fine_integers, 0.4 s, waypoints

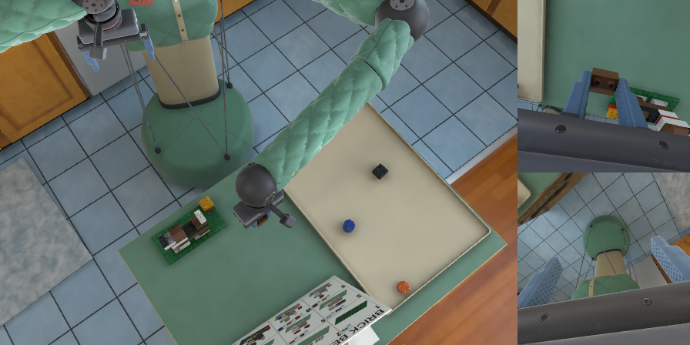R 490 -82 449, 0 0 -100, 0 -100 0, 110. L 816 138 175, 0 1 -100, 42 -91 -1, 31. Camera 1204 79 1335, -40 7 -91, 22 97 -3
48974,-8207,44948,31410,-8,72,11000,81616,13830,17468,-30609,-6693,-14,3053

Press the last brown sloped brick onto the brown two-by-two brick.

48964,-8274,44947,31402,-11,74,11000,78369,-841,19776,-30676,-6344,5,0
